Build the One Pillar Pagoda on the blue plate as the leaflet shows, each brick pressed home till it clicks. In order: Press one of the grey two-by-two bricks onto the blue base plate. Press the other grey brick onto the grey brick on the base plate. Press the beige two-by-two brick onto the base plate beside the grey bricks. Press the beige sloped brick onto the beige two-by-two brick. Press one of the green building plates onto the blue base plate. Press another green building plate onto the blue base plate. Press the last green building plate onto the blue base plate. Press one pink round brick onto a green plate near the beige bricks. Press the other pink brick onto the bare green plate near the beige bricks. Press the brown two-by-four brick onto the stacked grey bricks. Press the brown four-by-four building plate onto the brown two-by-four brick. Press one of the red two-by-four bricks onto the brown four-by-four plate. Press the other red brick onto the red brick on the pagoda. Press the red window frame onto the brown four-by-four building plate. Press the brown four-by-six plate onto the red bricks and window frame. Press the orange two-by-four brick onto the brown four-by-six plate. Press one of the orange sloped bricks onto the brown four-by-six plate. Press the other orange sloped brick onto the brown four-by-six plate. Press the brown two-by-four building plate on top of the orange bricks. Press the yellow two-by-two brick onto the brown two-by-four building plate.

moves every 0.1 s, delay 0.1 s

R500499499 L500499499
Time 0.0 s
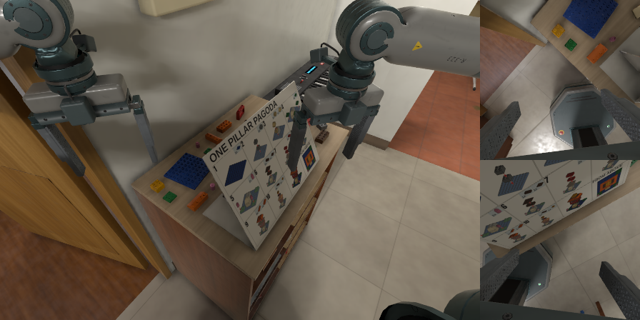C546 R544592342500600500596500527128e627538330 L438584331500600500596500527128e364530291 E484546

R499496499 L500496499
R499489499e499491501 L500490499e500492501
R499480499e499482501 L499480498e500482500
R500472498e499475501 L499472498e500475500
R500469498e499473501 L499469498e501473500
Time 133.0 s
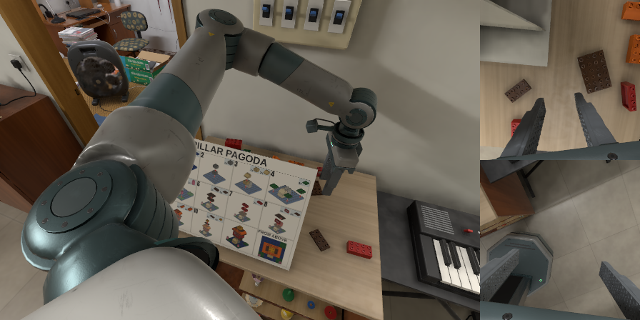C545 R618594230500600500561500420128e638539148 L564635357499600500514500599047e489540385 E552545

L538519442499509500500
L536525443499508499500
L531534447500507499500e555524475
L526541455500506499500e549527475
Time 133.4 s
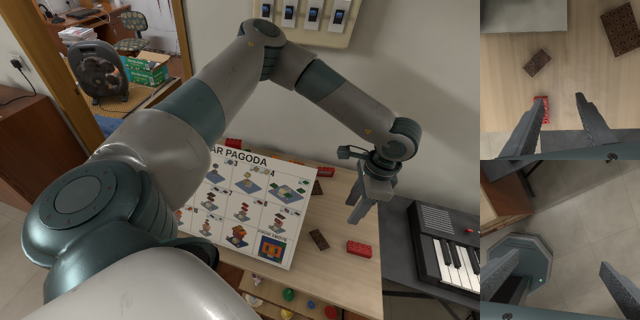C545 R618593230500600500561500420128e638538149 L578641337499600500525500597050e510544378 E552545

L516542469
L509538482
L503524493
L500511498
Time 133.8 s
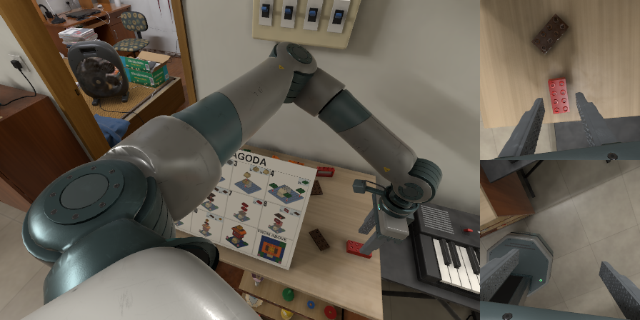C545 R618594230500600500561500420128e638538149 L585655325499600500530500595050e523553371 E552545

hold
hold
hold
hold
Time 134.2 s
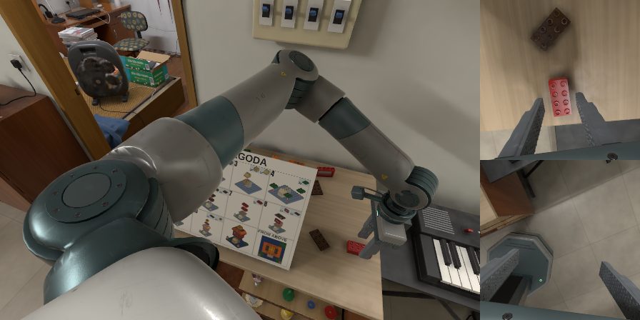C545 R618593230500600500561500421128e638538148 L586658324500600500530500595050e524555370 E552545

hold
L498499501
L497499501
hold
hold
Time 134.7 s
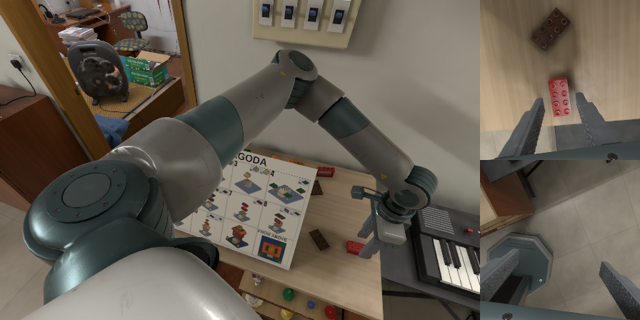C545 R618593230500600500561500420128e638538149 L586658324500600500530500595050e524555371 E552545

hold
L499506500
L499512500
L498516500
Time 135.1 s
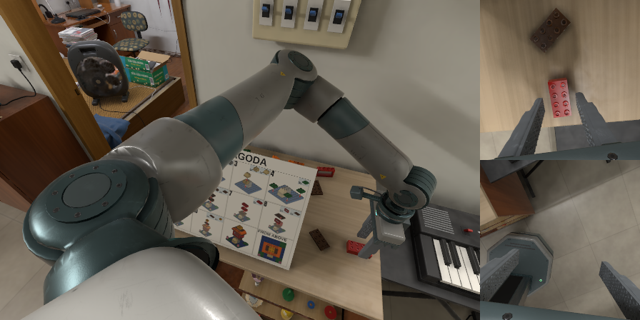C545 R618593230500600500561500420128e638538149 L586659324500600500530500595050e524556371 E552545

L499514500
L499510500
L499505500
hold
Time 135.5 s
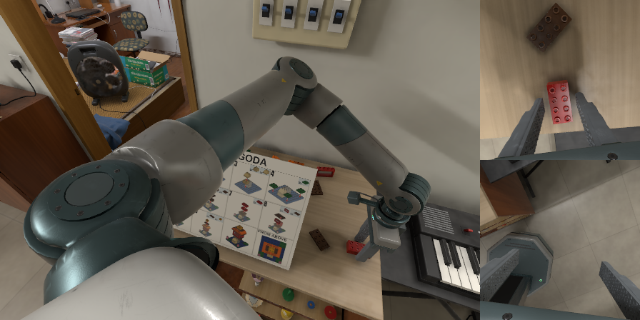C545 R618593230500600500561500420128e638538148 L586664324500600500530500595050e524559370 E552545

L498500500500500500460
L498500501500500500460
L499499501500500500465
hold
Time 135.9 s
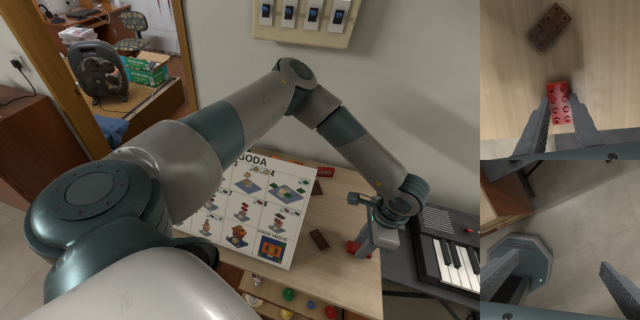C545 R618593230500600500561500420128e638538149 L586664324500600500530500595030e524560370 E552545

L498497501
L497483503
L493467509
L486454523e476469516
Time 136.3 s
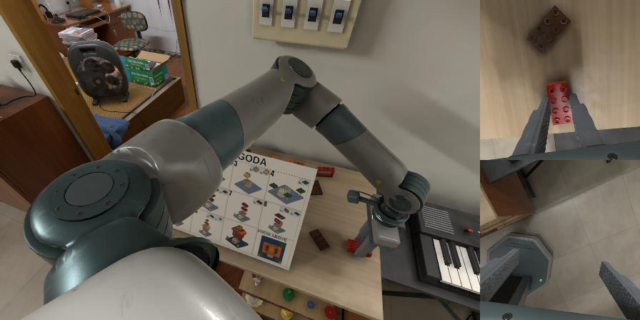C545 R618593230500600500561500420128e638538148 L585662325500600500530500595030e524559370 E552545

L477453538e463466521
L468461552
L462473559500499500500
L460482563500498500500
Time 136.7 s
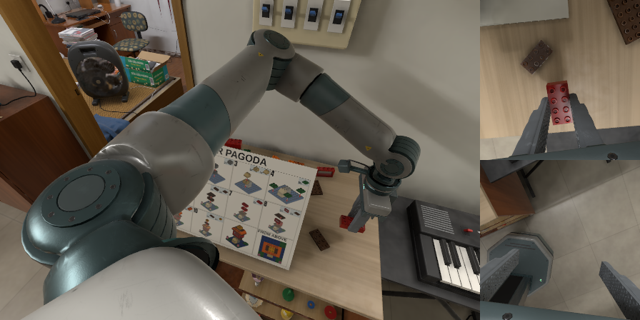C545 R618593230500600500561500420128e638538149 L577647339500600500530500595030e512548378 E552545

L459488564
L457492564500498501500e441494516
L455494563500498501500
L453495562500497500500
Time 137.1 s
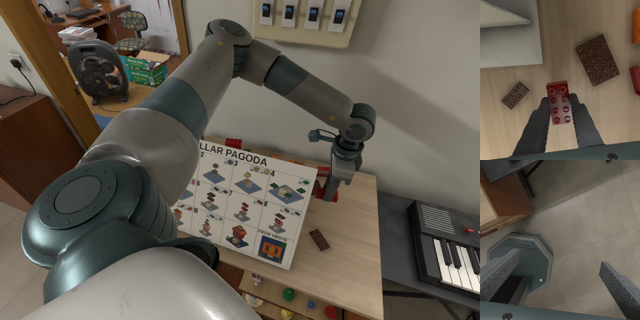C545 R618593230500600500561500420128e638538148 L563643361500600500528500596030e490545385 E552545

L451496560
L448496558501497500500e443501504
L446495555e445500501
L443494552501497501500e445499498
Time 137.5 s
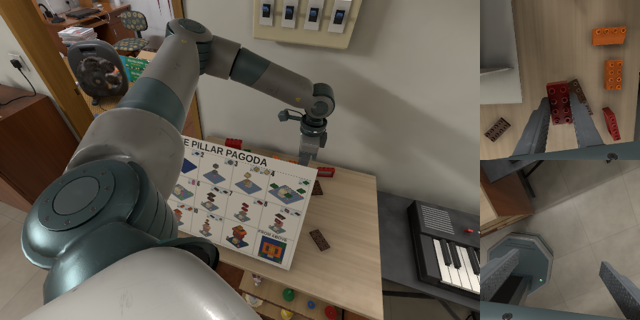C545 R618594230500600500561500420128e638539148 L547642382500600499525500597030e469545388 E552545

L441494549500497501500e444501495
L439493546500497500500e446503493
L438493544500497500500
L437492543501497500500
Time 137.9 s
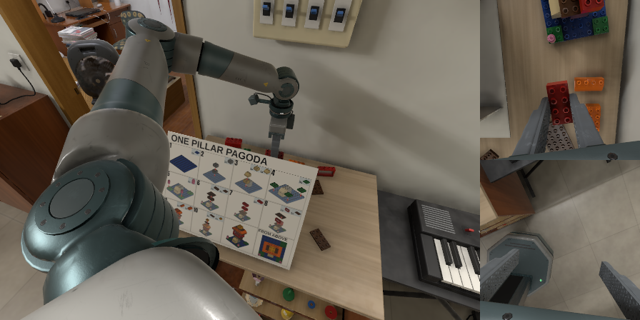C545 R618593230500600500561500420128e638538148 L526639399501600499522501598030e448545386 E552545

L436493543501497501500
L437493543
L439496541
L450501533
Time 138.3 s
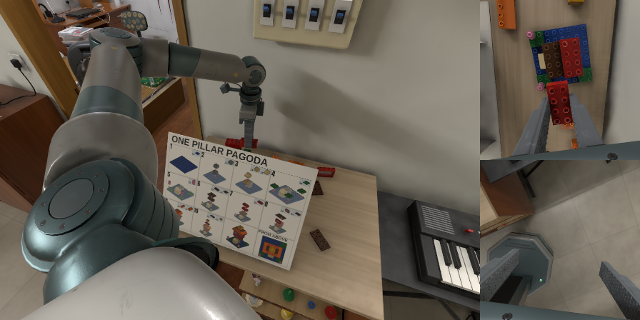C545 R619593230500600500561500420128e639539148 L504638415500600500519500598030e430548382 E552545

L463506523
L480506512
hold
L498500500500499500500
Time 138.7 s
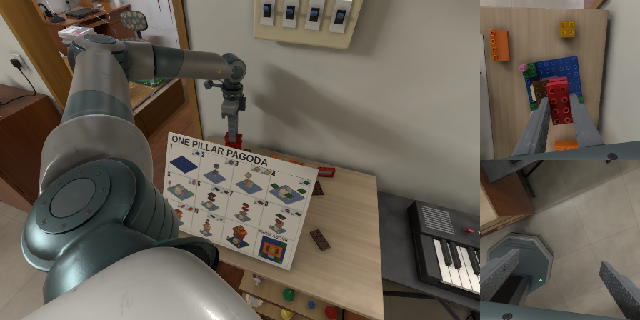C545 R619593230500600500561500420128e639539148 L493639423500600500519500598030e423550379 E552545

hold
hold
L501500499
L502501499
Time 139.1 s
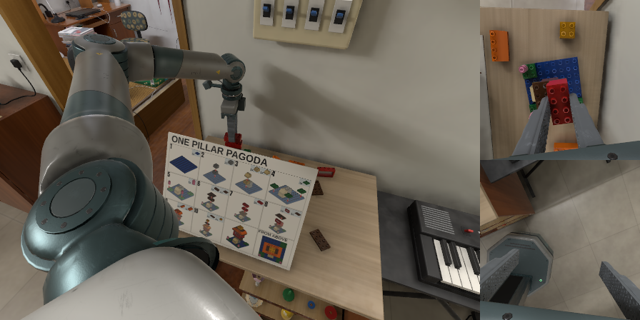C545 R619593230500600500561500420128e639539148 L492640423500600500518500598030e422550379 E552545

L502502499
L501502499501500500500
L500502498
L499502498
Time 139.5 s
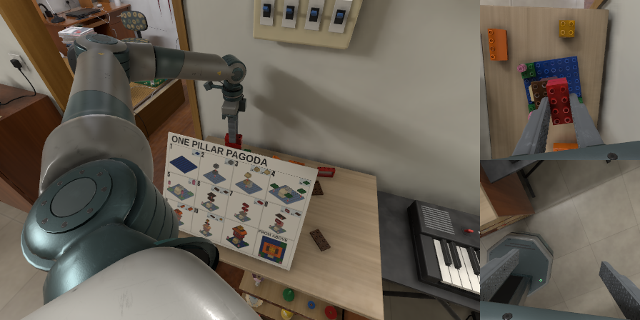C545 R619593230500600500561500420128e639539148 L493641423500600500518500598030e423550379 E552545

L500501498
L500500498
L500500499
L499500500
L498500499
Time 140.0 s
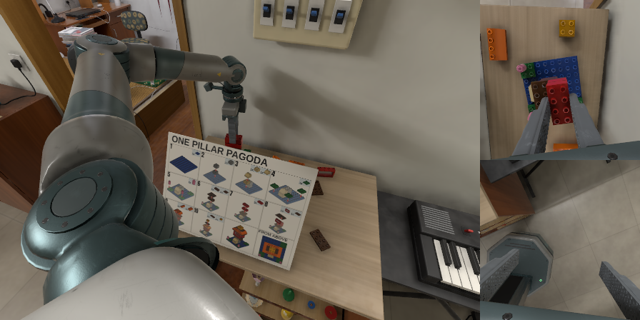C545 R619593230500600500561500420128e639539148 L493641423500600500518500598030e423550379 E552545

L498501498
L498504498e503498500
L498508499e506498502
L497512499499500500500
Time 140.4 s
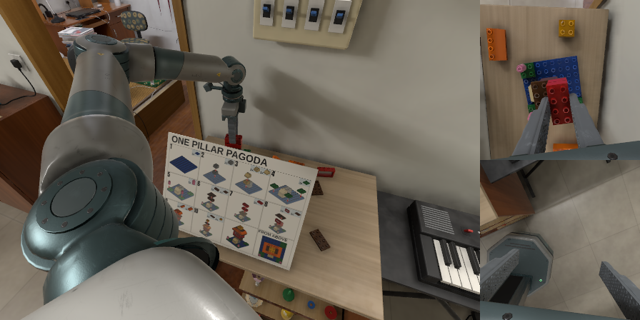C545 R619594230500600500561500420128e639539149 L493642423500600501518499598030e423550379 E552545

L496515500
hold
L496513500499500501500
hold
